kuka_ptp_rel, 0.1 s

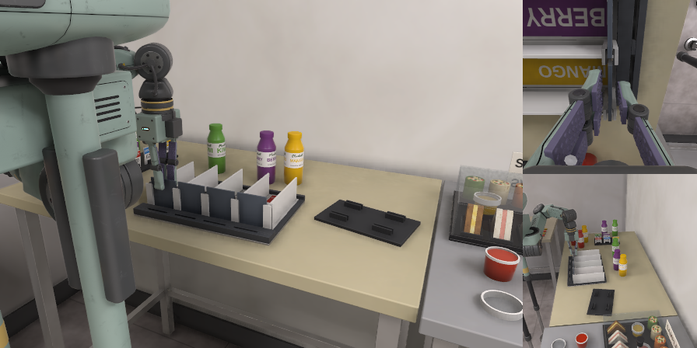R joints -92 103 59 143 -123 -97 31, 465 68 929, 0 1 -100, -100 -5 0, 16. Torso joints 593. Base. Camera -177 -479 1241, 84 41 -34, 44 -90 1

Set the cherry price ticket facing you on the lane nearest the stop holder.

PTP_REL {A1 -0.51, A2 1.26, A3 -0.99, A4 -1.98, A5 -1.30, A6 -0.60, A7 0.15}
SET_torso({t1 -1.0})
